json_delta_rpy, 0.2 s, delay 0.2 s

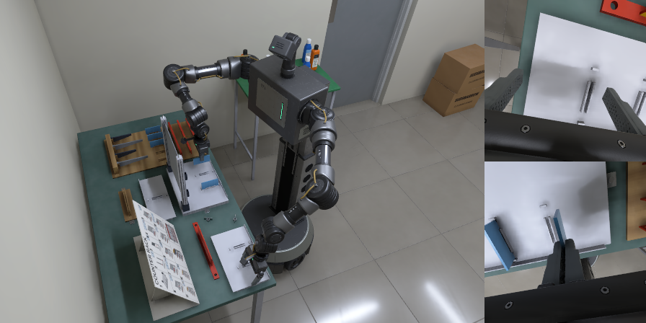R 426 -176 966, 1 0 -100, -26 -96 0, 3. L 599 458 907, 25 -15 -96, -26 -96 8, 110. Base. Camera 1158 1083 2428, -44 -55 -72, -80 60 3

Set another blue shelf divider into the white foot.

{"right": {"position": {"x": 0.9, "y": 1.1, "z": -13.9}, "rotation": {"roll": -0.1, "pitch": 0.1, "yaw": 0.2}, "grip": 0.00}}
